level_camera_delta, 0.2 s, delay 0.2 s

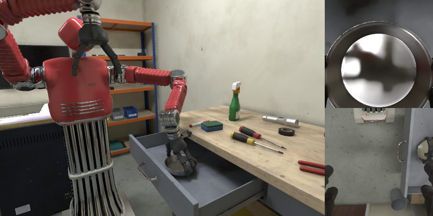R -227 5 616, 0 100 0, 88 0 47, 126, tips 18 -74 147, 18 74 147, -18 74 147, -18 -74 147. L 72 439 722, 21 97 10, 47 -1 -88, 126, tips 18 77 144, 18 -78 144, -18 -78 144, -18 78 143. Camera 1179, -1 23 97, 100 3 0

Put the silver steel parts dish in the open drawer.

R500500500500500500500 L500499500500500500500t500501500i500499500m500500501r500500501
